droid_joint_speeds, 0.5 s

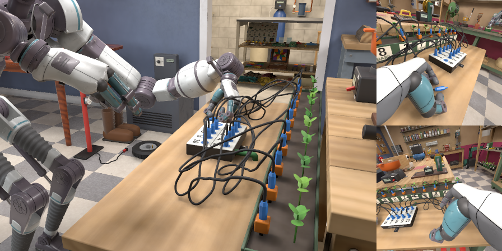R joints 61 65 -9 124 68 -65 67, 702 -296 196, 17 62 -76, 97 -25 1, 50, tips 21 9 154, 21 106 155, 9 55 93. L joints 69 29 -12 88 81 -89 -2, 763 183 0, -38 -52 -77, -80 60 0, 15, tips 25 -33 133, 25 -83 135, 9 -54 93. Torso joints 284. Base. Camera 1084 -856 409, -35 86 -37, 93 37 0

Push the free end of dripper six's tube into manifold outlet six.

[0.00, 0.00, 0.00, 0.00, 0.00, 0.00, 0.00, 0.58, 0.000, 0.000, 0.000, 0.000, 0.000, 0.000, 0.000, 0.000, 0.000, 0.00, 0.00, 0.00, 0.00, 0.00, 0.00, 0.00, 0.92, 0.000, -0.010, -0.001, 0.003, 0.010, -0.001, 0.000, 0.000, 0.000, 0.000, 0.000, 0.000, 0.000]
